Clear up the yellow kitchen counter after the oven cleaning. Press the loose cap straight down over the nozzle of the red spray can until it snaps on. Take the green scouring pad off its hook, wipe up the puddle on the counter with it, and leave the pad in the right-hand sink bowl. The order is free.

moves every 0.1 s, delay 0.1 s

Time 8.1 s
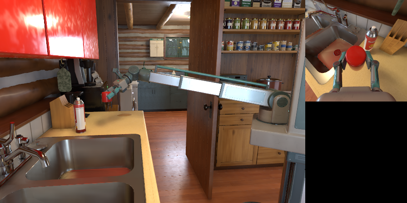C512 R434543517433550445436500577049e496520545

R483476498500510500500
hold
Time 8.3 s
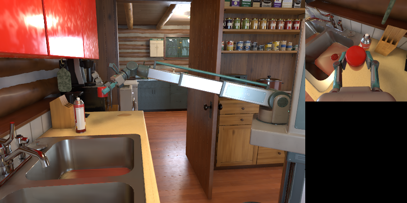C512 R430538516430550450442500581049e494515543

R497496500500502500500
hold
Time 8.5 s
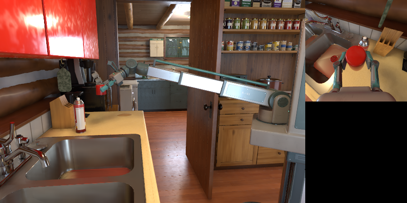C512 R429537516429550451443500582049e494514542

hold
hold
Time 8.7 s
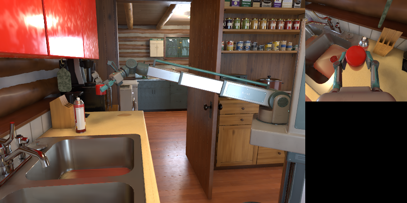C512 R429537516429550451443500582049e494514542

hold
hold
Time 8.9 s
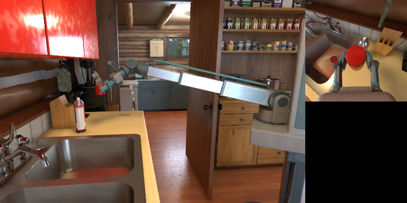C512 R429537516429550451443500582049e494514542

hold
R486501496
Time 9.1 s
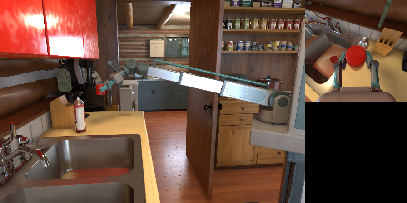C512 R429537516429550451443500582049e494514542

R472501492
R457501487
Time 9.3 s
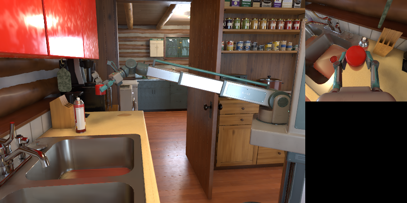C512 R428537516429550451443500582049e493514542

R449501485
R446500483
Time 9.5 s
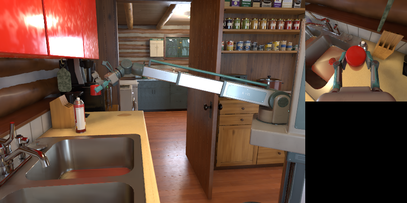C512 R418537514429550451443500582049e483514539

R447500484
R454500486
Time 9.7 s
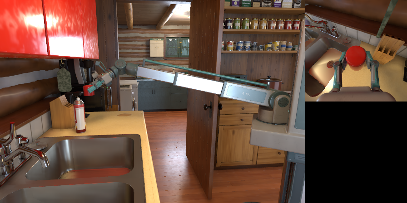C512 R409538511429550451443500582049e474514537

R463500490
R477500493
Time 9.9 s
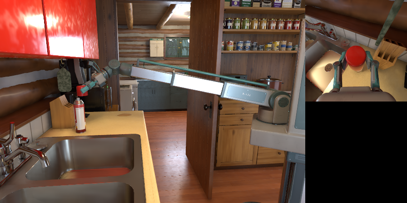C512 R404538509429550451443500582049e470514536

R488500496
hold
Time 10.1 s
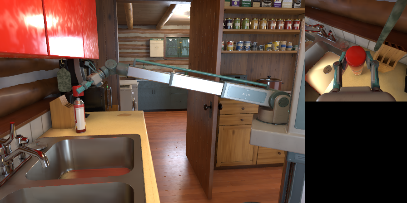C512 R400538508429550451443500582049e466514535

hold
hold
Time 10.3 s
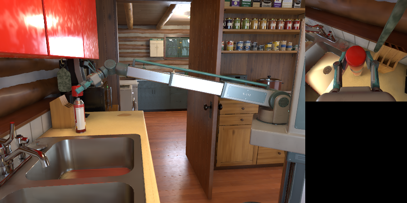C512 R400537508429550451443500582049e465514535

R500510500
R500520500
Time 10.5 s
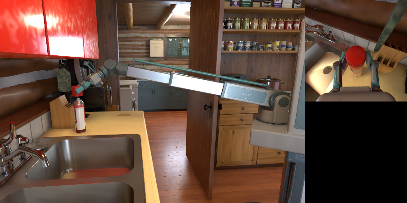C512 R400538508429550451443500582049e464514535

R500527500
R500528500
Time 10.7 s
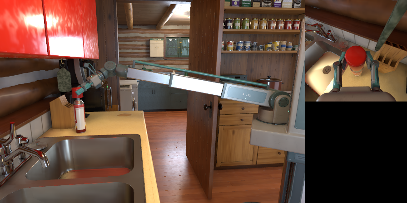C512 R400542508429550451443500582050e465518535

R500524500500500500490
R500520500500500500490
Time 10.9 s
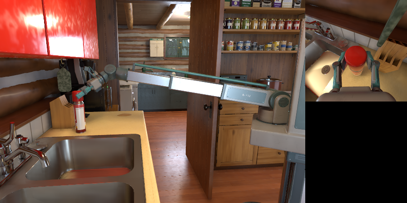C512 R400545508429550451443500582052e465520535

R500518500500500500490
R500516500
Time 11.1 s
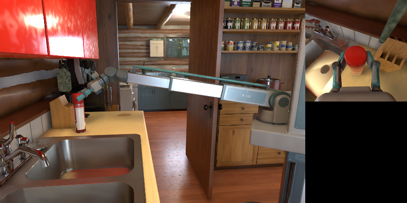C512 R400548508428550451443500582054e465524535

R500517500
hold
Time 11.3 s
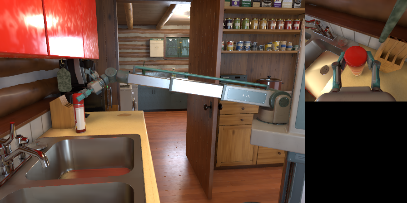C512 R400548508428549451443500582054e465525535

hold
hold
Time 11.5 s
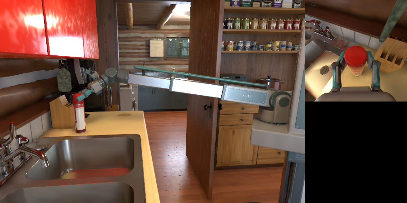C512 R400548508428548451443500582055e465525535

R498510500
R498504500
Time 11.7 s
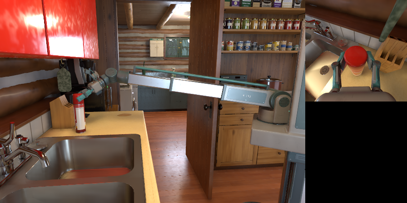C512 R400548508428548451443500582055e465525535

R498498500
R499493500
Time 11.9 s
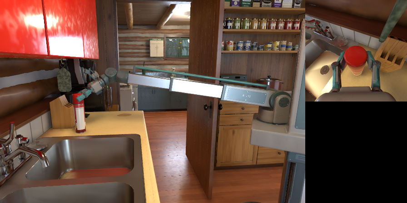C512 R400548508428549451443500582055e465525535

R500492500
hold
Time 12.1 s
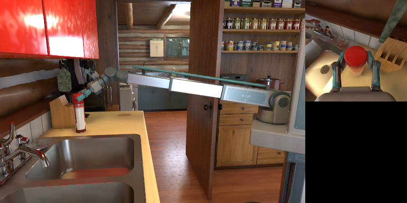C512 R399548508429550451443500582055e465524535

hold
hold
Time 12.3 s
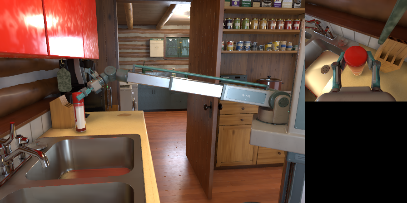C512 R400547508429550451443500582055e465522535

hold
hold
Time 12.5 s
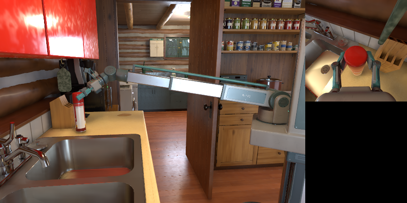C512 R399547508429550451443500582055e465522535

R500503500
R500506500500500500523
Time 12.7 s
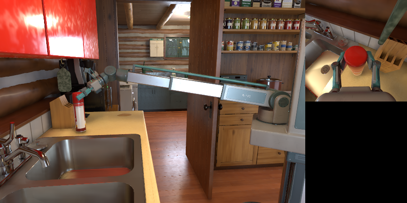C512 R399547508429550451443500582055e465522535

R500507500
hold
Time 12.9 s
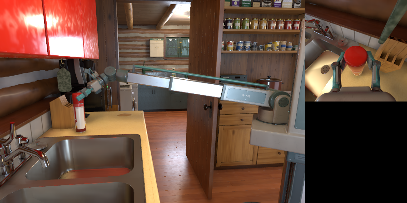C512 R399548508429550451443500582055e465523535

hold
hold
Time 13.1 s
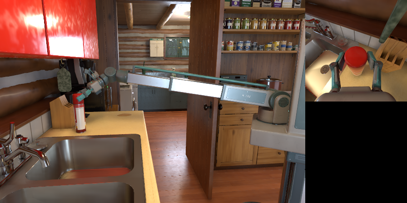C512 R399548508429550451443500582067e465524535

hold
hold
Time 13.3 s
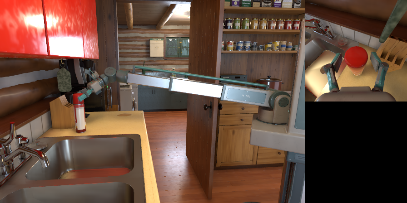C512 R399548508429550451443500582078e465524535

hold
hold
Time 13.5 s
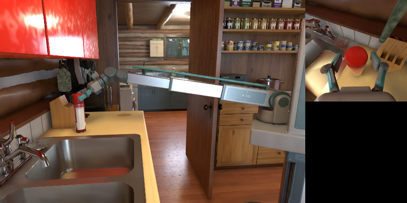C512 R399548508429550451443500582078e465524535

R507488505498502503500
R514475511497505507500
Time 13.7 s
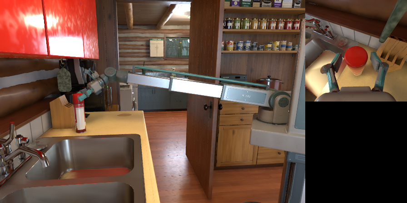C512 R400548508428550451443500582078e465524535

R522460517495508512500
R526453520494510514494
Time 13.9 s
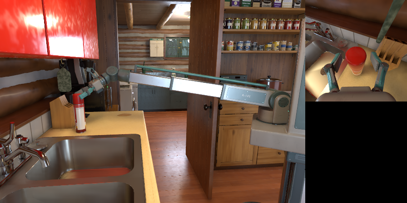C512 R402544510425546452445499584078e467522536

R524456520493512516500
R519463518493513517486
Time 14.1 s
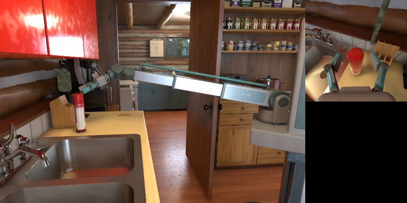C512 R406536513419538455450498587078e474520537

R513473516493513518500
R508481514492513518484
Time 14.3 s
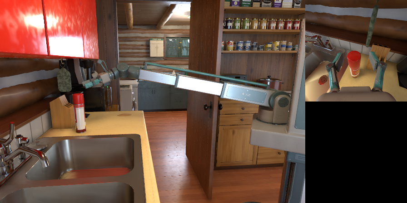C512 R410529516412526461459497591064e484519537

R506485513492513518500
R506486512492513518490
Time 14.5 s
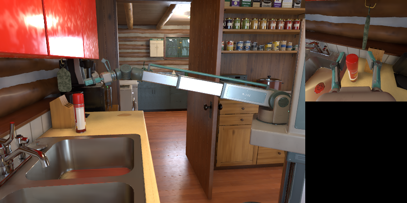C512 R410527518408518465464497593056e486521537

R506487511493513518500
R506488511493512517494
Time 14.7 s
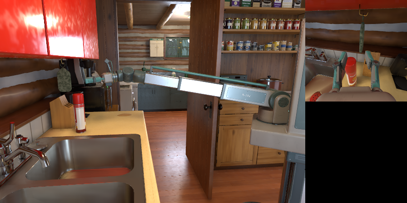C512 R411525520405508471471497596048e490524535

R505491509494510514500
R504493508495508510500
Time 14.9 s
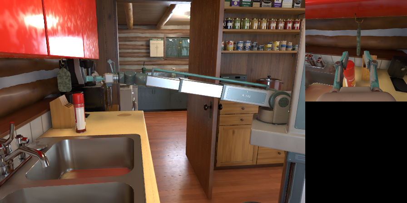C512 R413523522402496478478499598045e493529533

R502495505497505506500
hold
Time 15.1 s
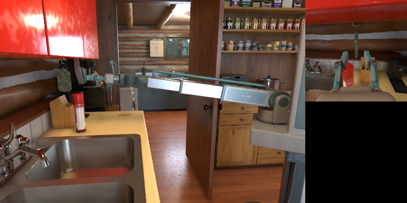C512 R413522523402491482482500598045e494531532

hold
hold
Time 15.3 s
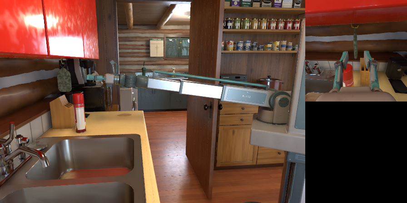C512 R413522523402490483483500599045e494531532

hold
hold
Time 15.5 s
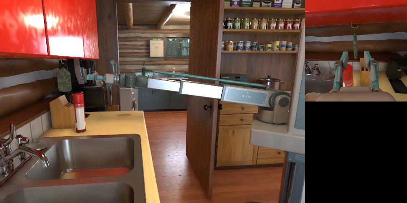C512 R413522523402490483483500599045e494531532

R488505497501500498500
R475510495501500496500
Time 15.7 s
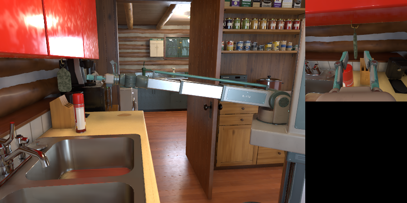C512 R413522523402490483483500599045e494531532

R461514492501500494500
R454516491501500493500
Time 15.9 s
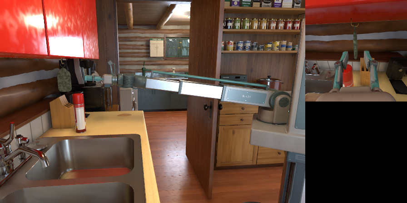C512 R407524522402493483483500599045e488531531

R454514490501500494500
R457511491501500495500
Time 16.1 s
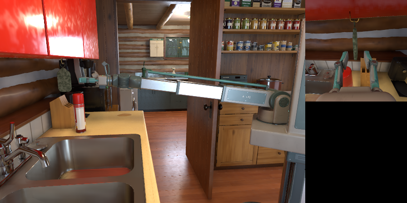C512 R401526521402496483483500599045e484531530

R461507492
R465503493
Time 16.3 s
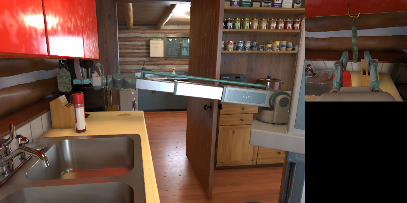C512 R393528519401499483483500599045e474531528

R469501494
R473500495
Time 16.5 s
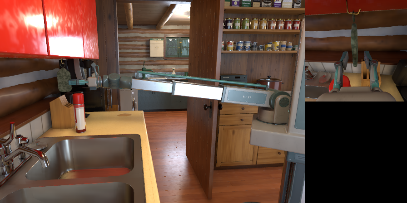C512 R389528519401500483483500599045e471531528

R482500496
hold
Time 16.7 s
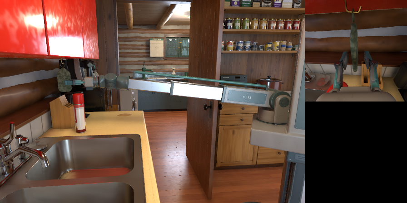C512 R384528518401500483483500599045e466531527

hold
R500499500500500500460
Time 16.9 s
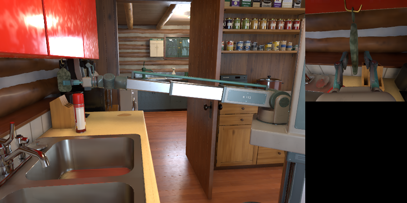C512 R383528518401500483483500599045e464531527

R500500500500500500460
R500500500500500500460
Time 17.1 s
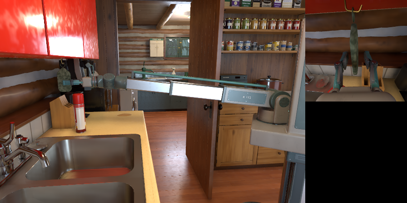C512 R383528518401500483483500599042e464531527

R500500500500500500462
hold
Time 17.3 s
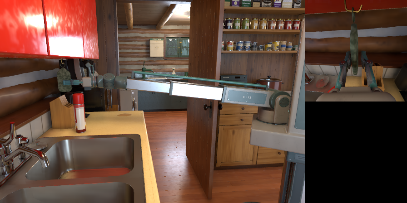C512 R383528518401500483483500599019e464531527

hold
hold
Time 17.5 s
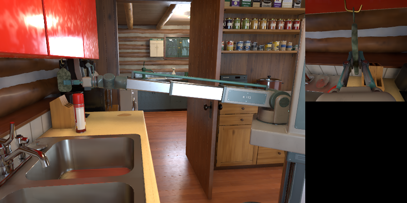C512 R383528518401500483483500599011e464531527

hold
hold
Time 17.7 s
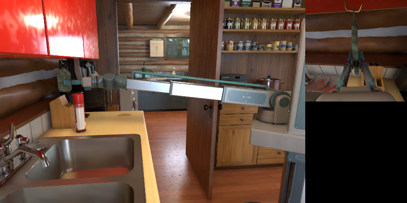C512 R383528518401500483483500599011e464531527

hold
R500494502
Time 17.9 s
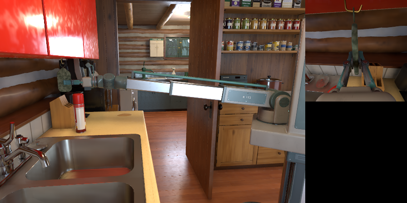C512 R383528518401500483483500599011e464531527

R499489504
R499487511
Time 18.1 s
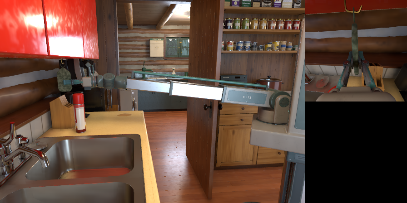C512 R383527518401500483483500599011e464531527

R499491517
R505495525500500499500
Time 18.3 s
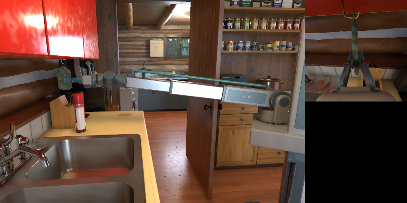C512 R383525520401500483483500599011e464528529

R513498529500500498500
R529499533501501497500
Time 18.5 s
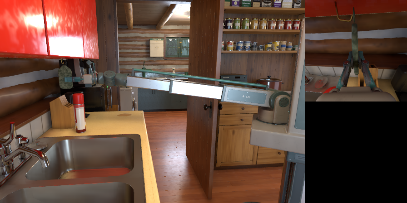C512 R383524523401500483483500599011e464528531

R544500536501501496500
R555502537501501493500
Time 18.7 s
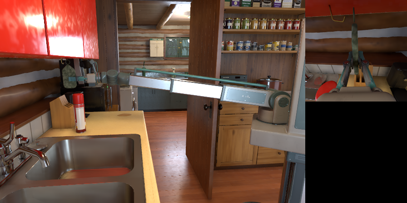C512 R388524529401502483483500599011e467527535

R559506538501501491500
R558513539502501486500
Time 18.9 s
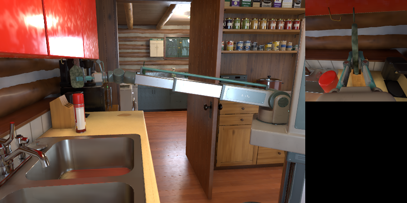C512 R397525534401505484484500599011e475526540

R554522540503501481500
R548531540504501475500
